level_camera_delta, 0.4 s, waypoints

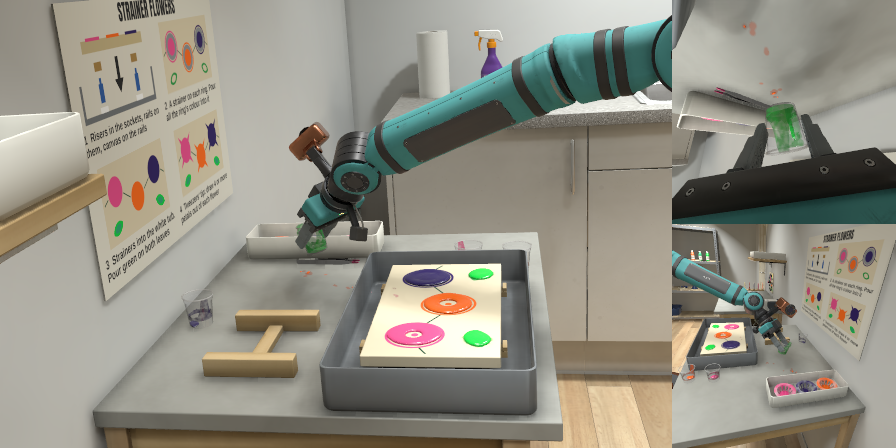R -81 456 1450, -42 71 56, -74 9 -67, 47. Camera 550, -2 29 96, 100 8 0

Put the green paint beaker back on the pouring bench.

R415541531512528519498
